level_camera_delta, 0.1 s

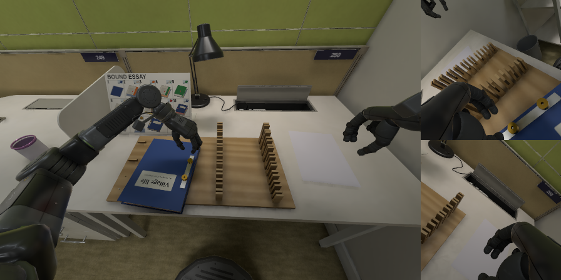R 365 294 262, 0 100 0, 5 0 100, 30, tips 15 25 124, 24 69 125, 7 69 126, -10 40 66, -21 39 59. L -96 432 377, 1 100 0, -97 1 25, 28, tips 15 -26 125, 24 -69 126, 6 -68 125, -10 -40 66, -21 -39 60. Base. Head 13 40. Camera 559, -2 72 69, 100 2 0

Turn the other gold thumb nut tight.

R500500500500500500501t500500500i500500500m500499500r500500500l500500500 L499504493500471500501t500500500i500500500m500500500r500500500l500500500 B500500500 E500500
